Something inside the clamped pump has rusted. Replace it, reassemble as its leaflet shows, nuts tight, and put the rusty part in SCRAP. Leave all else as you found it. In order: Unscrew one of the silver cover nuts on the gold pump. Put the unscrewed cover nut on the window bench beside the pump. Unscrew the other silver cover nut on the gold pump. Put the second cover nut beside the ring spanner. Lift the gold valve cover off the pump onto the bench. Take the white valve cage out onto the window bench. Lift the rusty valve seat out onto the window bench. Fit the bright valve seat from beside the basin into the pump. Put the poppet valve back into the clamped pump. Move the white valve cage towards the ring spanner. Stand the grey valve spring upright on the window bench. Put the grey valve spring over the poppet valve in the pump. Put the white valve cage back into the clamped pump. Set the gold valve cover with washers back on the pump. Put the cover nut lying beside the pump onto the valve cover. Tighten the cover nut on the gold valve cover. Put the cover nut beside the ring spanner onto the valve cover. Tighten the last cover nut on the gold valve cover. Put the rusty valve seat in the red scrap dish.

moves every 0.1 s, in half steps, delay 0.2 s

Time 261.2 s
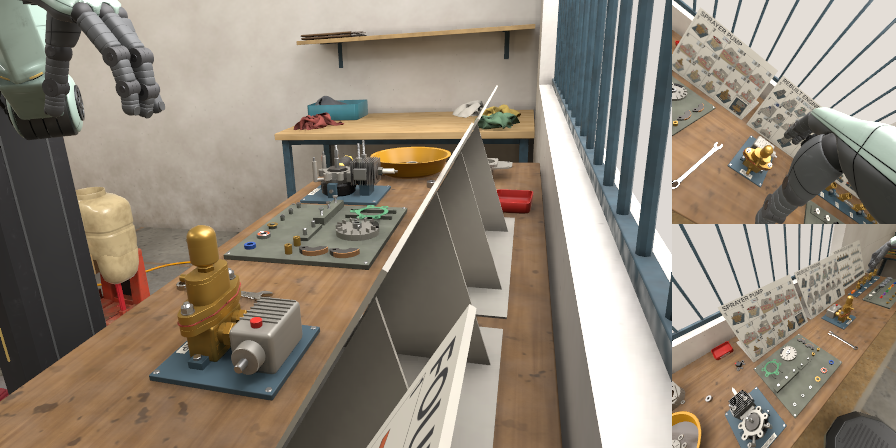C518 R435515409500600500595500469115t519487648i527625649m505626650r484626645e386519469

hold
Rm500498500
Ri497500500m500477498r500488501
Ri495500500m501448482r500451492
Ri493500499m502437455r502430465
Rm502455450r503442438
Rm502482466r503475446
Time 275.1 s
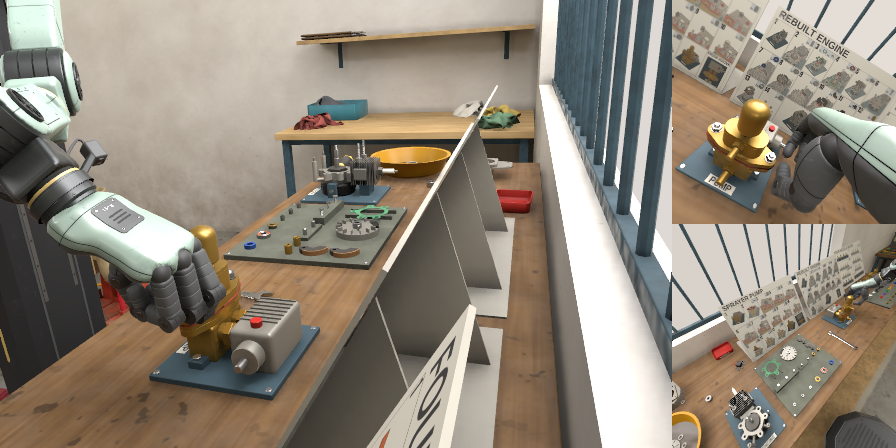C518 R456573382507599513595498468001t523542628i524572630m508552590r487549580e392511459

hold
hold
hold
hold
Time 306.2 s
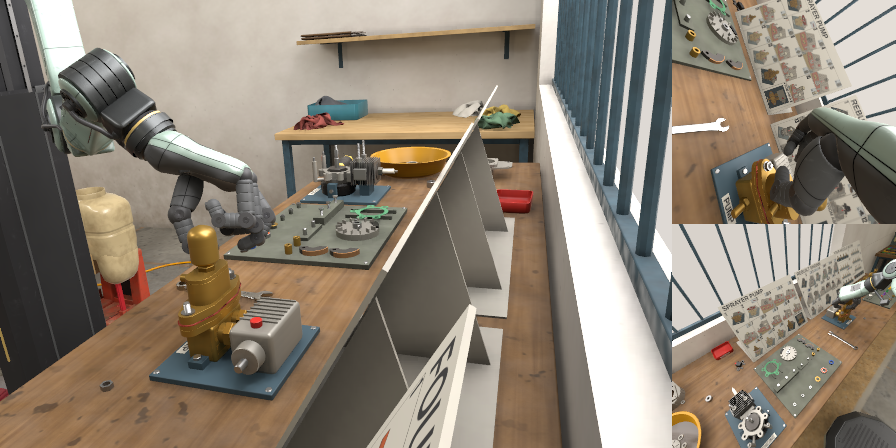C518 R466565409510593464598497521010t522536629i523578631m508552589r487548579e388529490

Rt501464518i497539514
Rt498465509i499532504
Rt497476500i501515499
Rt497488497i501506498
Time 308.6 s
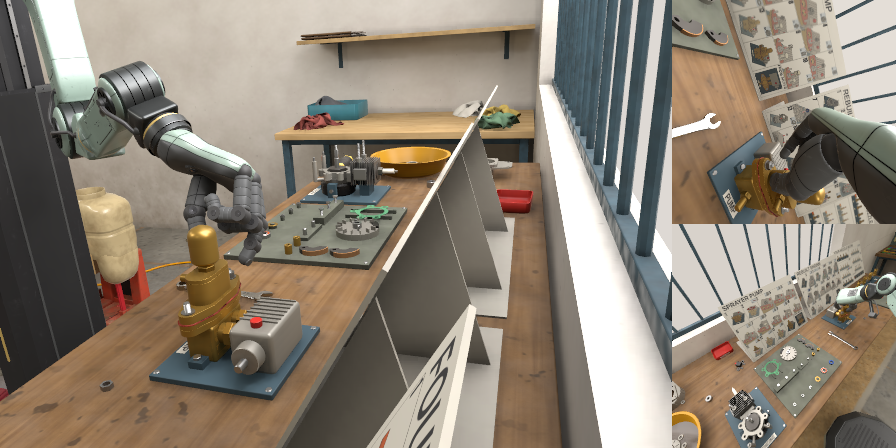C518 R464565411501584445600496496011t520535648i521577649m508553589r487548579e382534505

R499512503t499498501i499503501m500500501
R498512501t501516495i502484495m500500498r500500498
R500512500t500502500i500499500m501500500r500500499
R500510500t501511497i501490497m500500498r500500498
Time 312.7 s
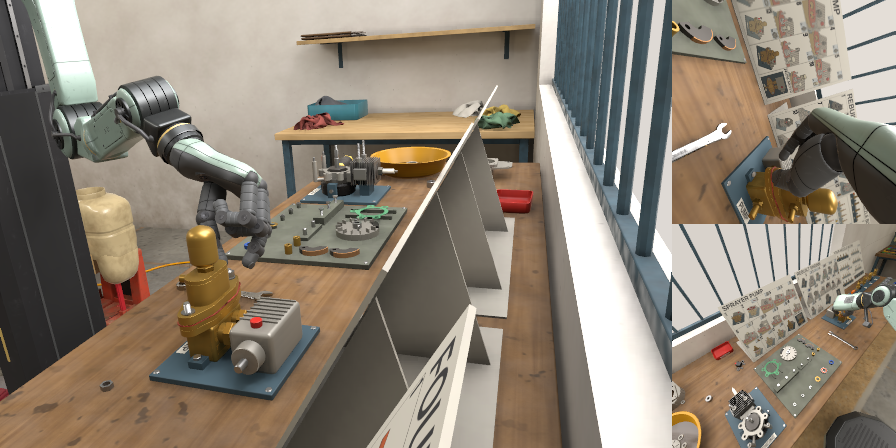C518 R468568417500582443600496494006t519538649i521575650m508552590r487548579e382534507

R445504469t491510498
R457508527t494509498
R487502571t495505499
R526502565t500501500i500498500
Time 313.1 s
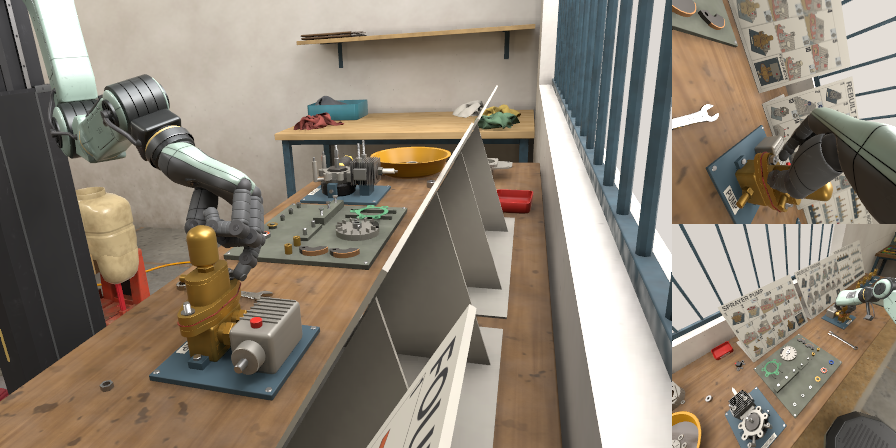C518 R462568408500583444600496493008t520537649i521576650m508552590r487548579e380535507

R553504527t502498500i501494499
R544500466i500499500
R512502421
R470500435t498501500
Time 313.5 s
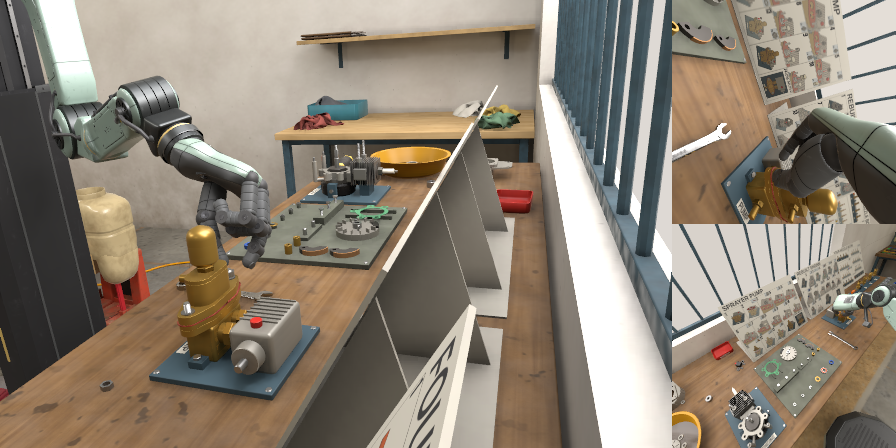C518 R468568417500582443600496494006t519538648i521575650m508552590r487548579e382534507

R438512463t491503501
R450514506t485496503
R480512550t484488504
R522506560t493497500
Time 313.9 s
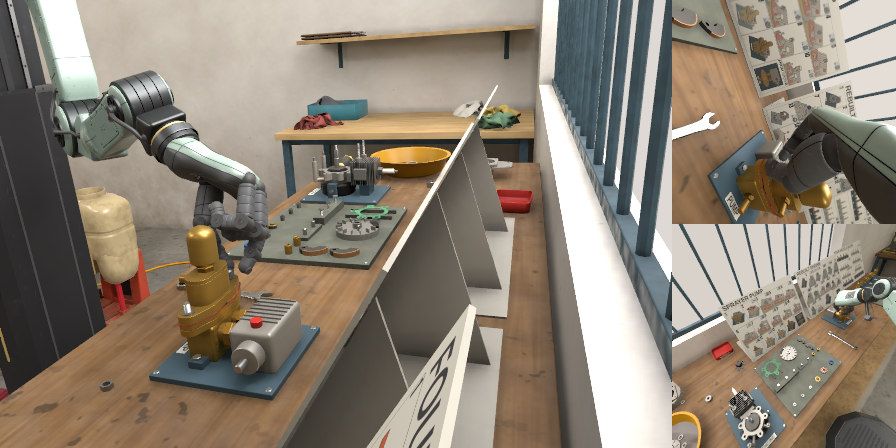C518 R462568409499583444600496493003t527542648i521576650m508552590r487548579e380535507

R554504533t498500499i501492498
R547498473i500498499
R512502423
R469502433
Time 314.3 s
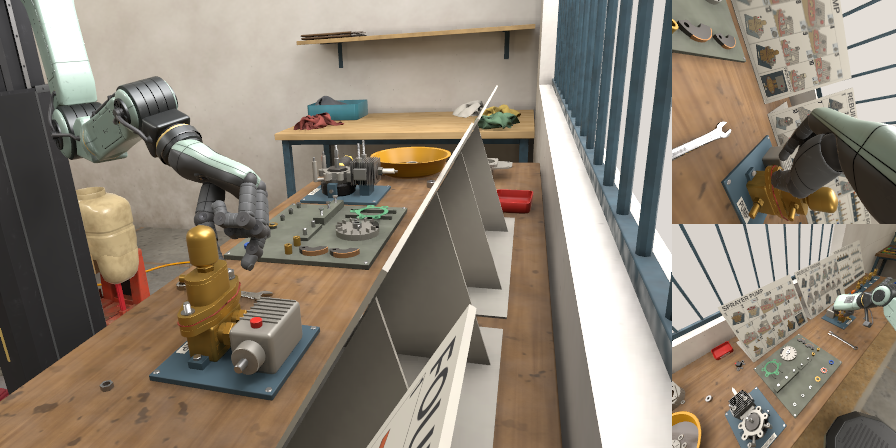C518 R468568417500582443600496494007t519537649i521575650m508552590r487548579e382534507

R440510463t491505500
R457508521t493506499
R488502573i500501501
R525502568t498500500i500498500
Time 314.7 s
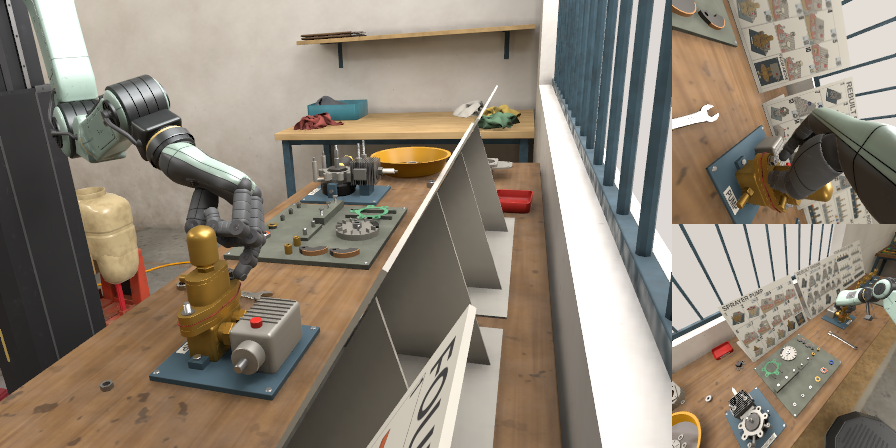C518 R462568407500583444600496493009t521536649i521577650m508552590r487548579e380535507

R551500528t501499500i501493499
R544500466
R512504421i500499500
R470500435
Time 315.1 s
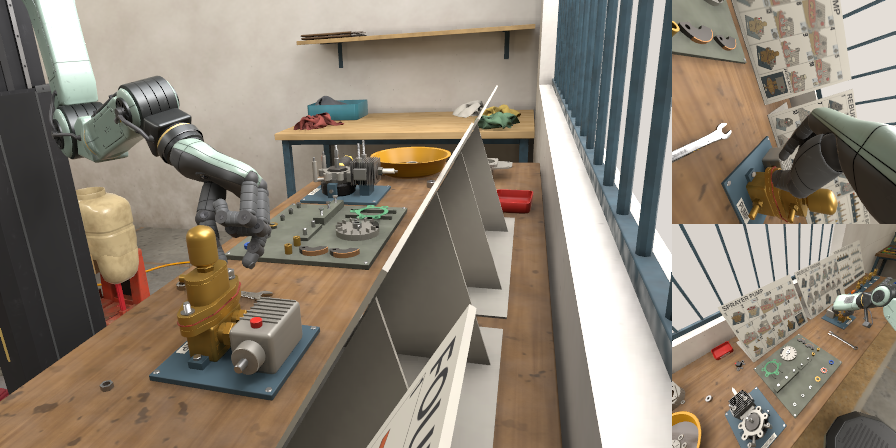C518 R468568417500582443600496494007t519537648i521575650m508552590r487548579e382534507

R445504469t492510499i500501500
R457506527t494509499
R488502573
R526502565t500501499i501497499
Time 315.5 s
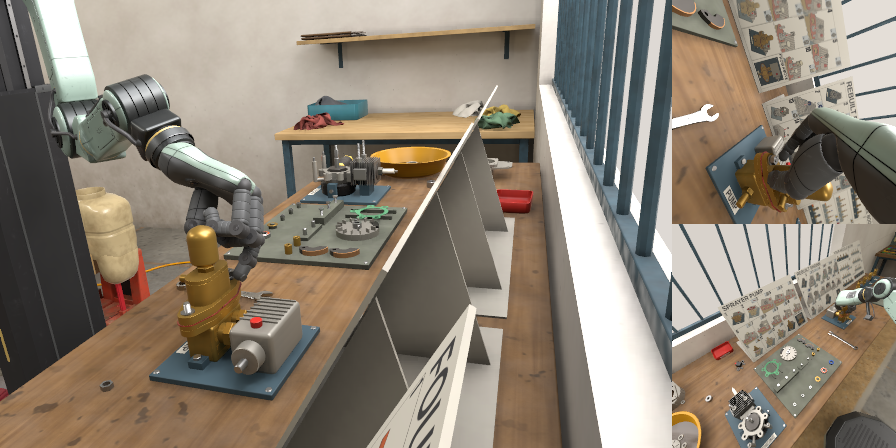C518 R462568408500583444600496493009t520536649i521577651m508552590r487548580e380535507

R552502525t501499500i501493499
R544500466t501498500i500498500
R512502421
R470500435
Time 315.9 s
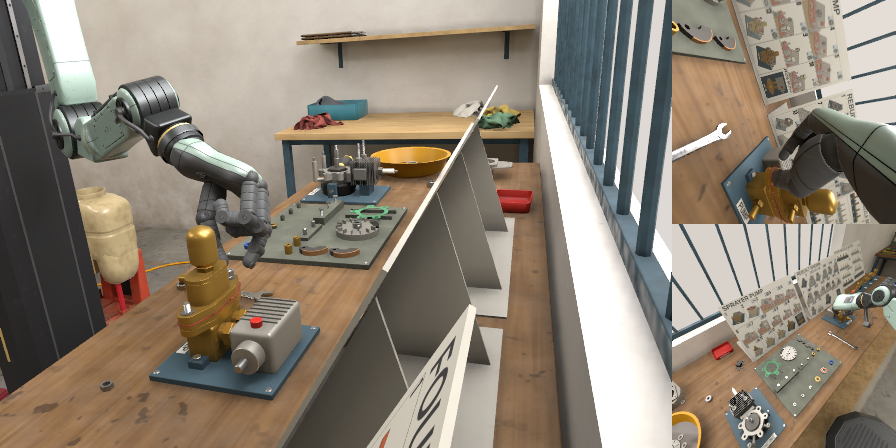C518 R468568417500582443600496494006t519538648i521575650m508552590r487548580e382534507

R440510463t490502500
R450514504t483495502
R482510554t484493502
R522504562t496498500
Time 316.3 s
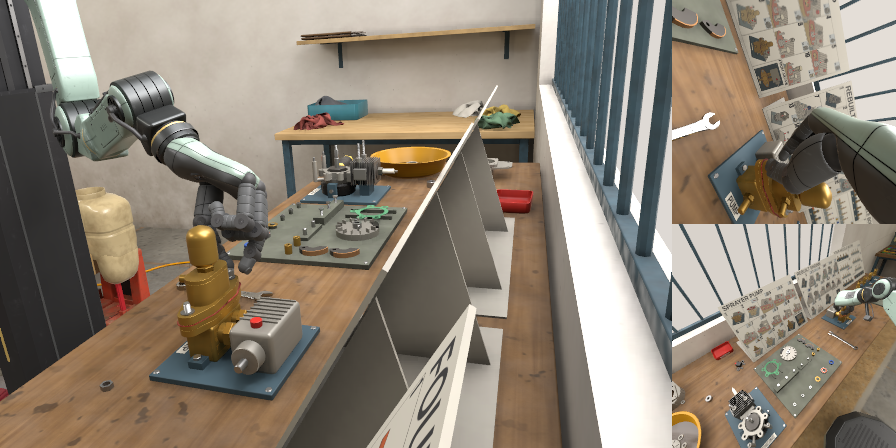C518 R462568409499583444600496493005t525540648i521576650m508552590r487548580e380535507

R554500533t501500500i501491498
R545498474i500498499
R512502423
R471502432i500501500
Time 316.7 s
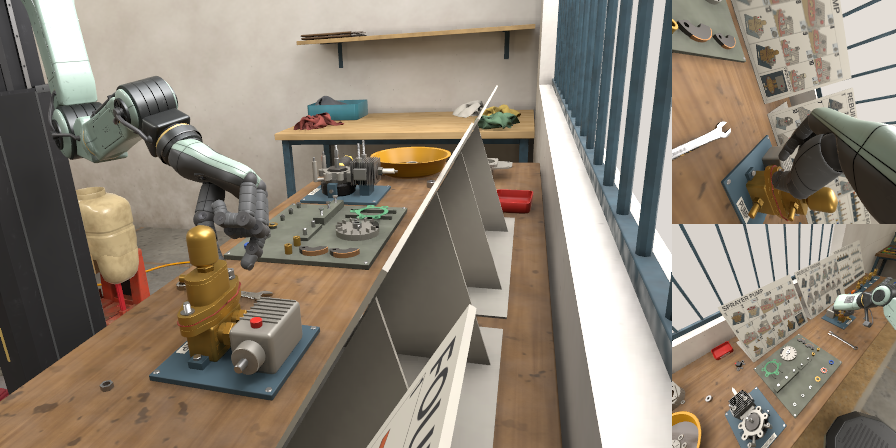C518 R468568417500582443600496494008t519537649i521575650m508552590r487548580e382534507

R441508464t491507499
R455506526t494509498
R489502575t495504499
R527502567t499505498i501492498m500500499r500500499
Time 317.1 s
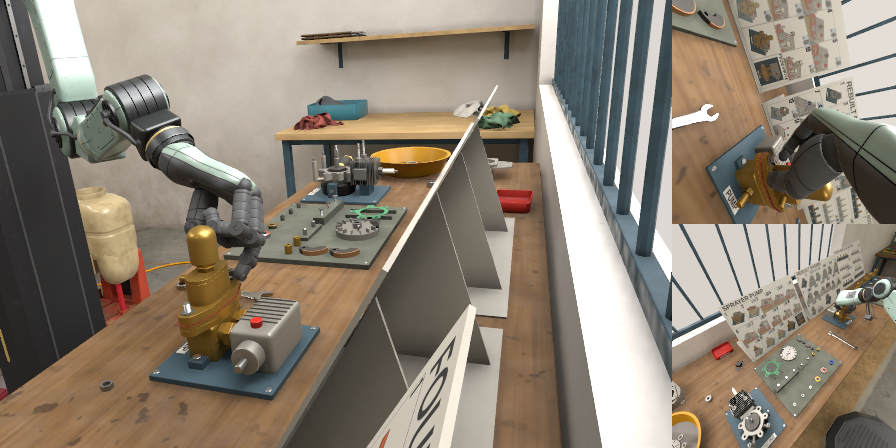C518 R461568408500583444600496493010t521536649i521578650m508552590r487548580e380535507

R552500525t502506498i502487497m500500496r500500497
R543500464t502506499i501492498r500500496
R513504420t502505499i501495499m500500496r500500496
R482502434t499492503i499507502m500500503r500500503
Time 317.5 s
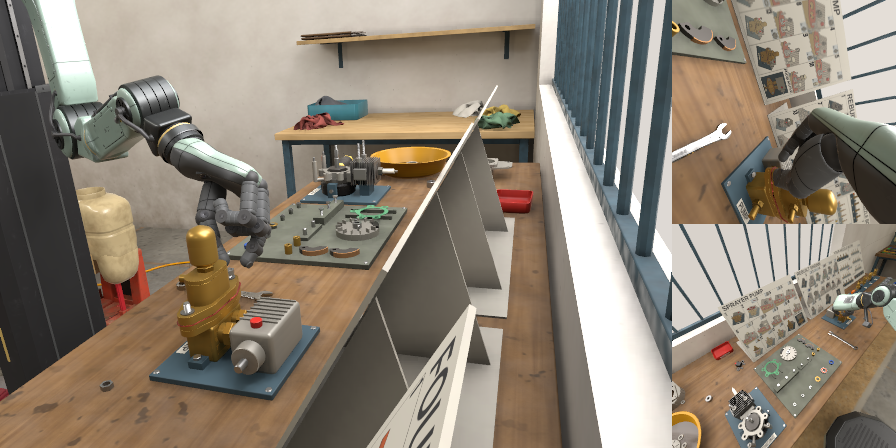C518 R468568417500582443600496494000t519543647i522570648m508552587r487548577e382534507

R459498472t493481505i499507502m500500503
R465502500t495481505
Rt493473506m500500501
R481502497t493467507m500500501
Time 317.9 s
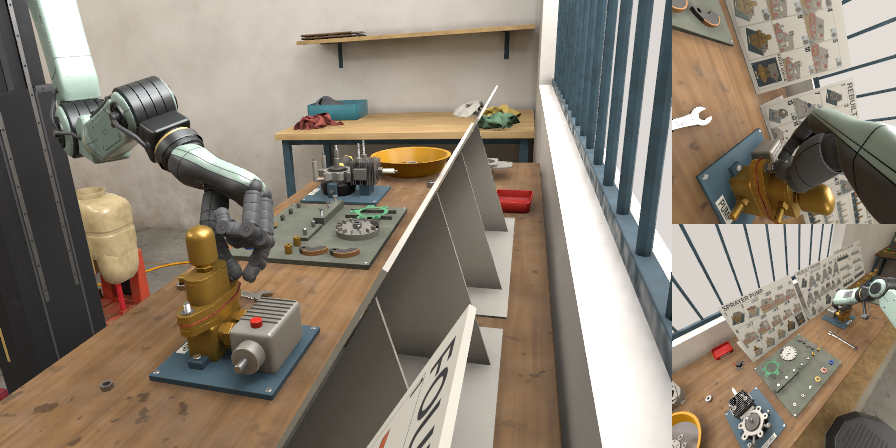C518 R467568407501583444600495494000t523556643i521574650m508552588r487548579e383534503

R481504495t493463507
Rt492460507
Rt491456507
Rt491453507
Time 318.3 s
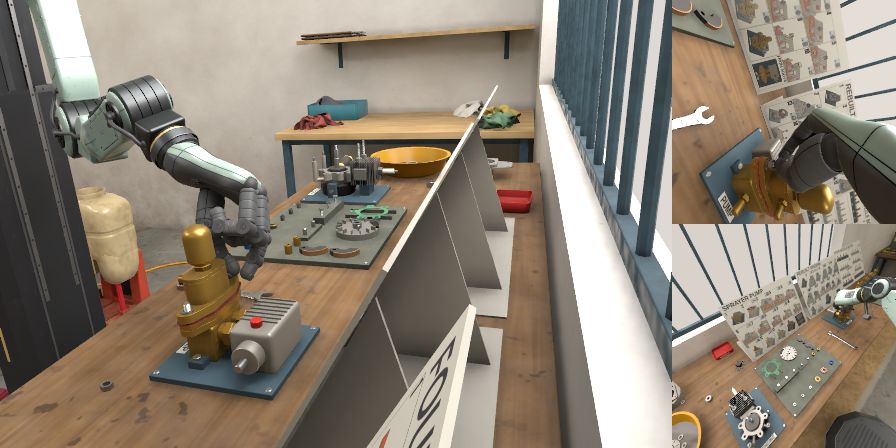C518 R467568407501583444600495494000t523555643i521575650m508552589r487548580e383534504

Rt491451506
Rt490450506
Rt490450505
R462508492
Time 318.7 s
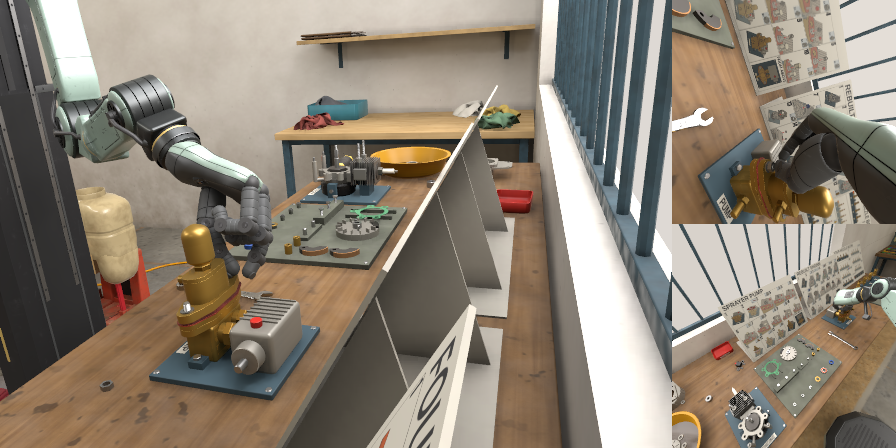C518 R467567407501583444600495495000t522552644i521575650m508552589r487548580e383534504

R446510495
R448510527
R466514563
R520512552t499499500
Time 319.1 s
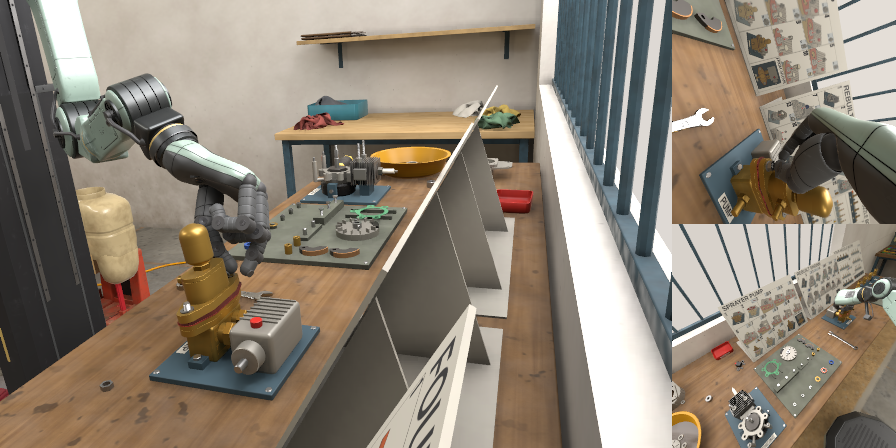C518 R464567410501583444600495494003t522542647i521575650m508552589r487548580e380535507

R558512523t505526499
R553502470t506528499
R514500428t504518498
R467498438
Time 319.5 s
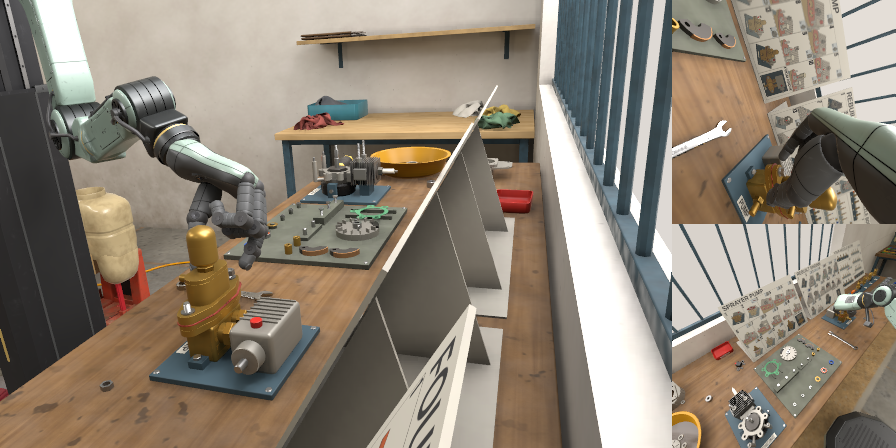C518 R468569416500582443600496494020t517525650i521575650m508552589r487548580e382534507

R440502472t495514498
R455506526t495512498
R487502571t497506499
R526502565t499500500
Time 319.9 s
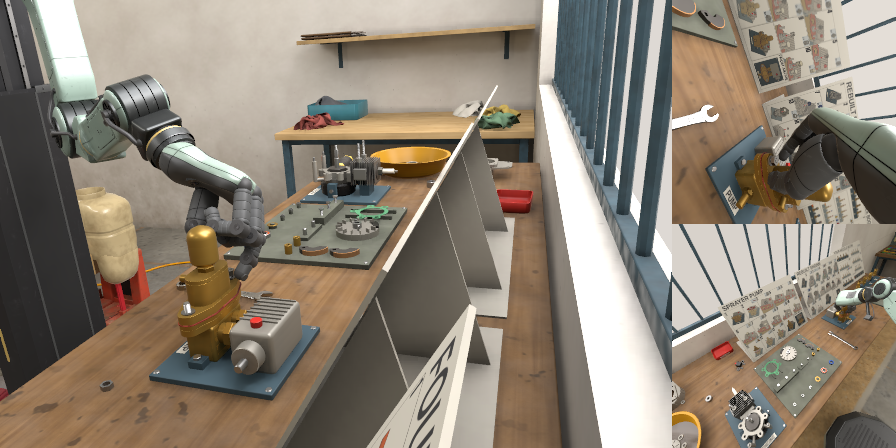C518 R461568408500583444600496493009t520537648i521577650m508552589r487548580e380535507

R552500525t501497501i501493499
R541500465i500499500
R512502421
R470500435
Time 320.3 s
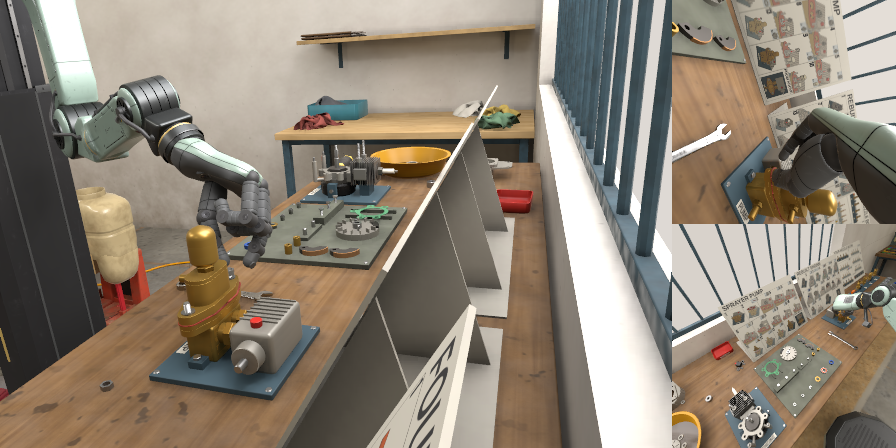C518 R468568417500582443600496494006t519538648i521575650m508552589r487548580e382534507

R440512463t490501500
R450514504t483495502
R480510550t484488503
R522506560t495498500
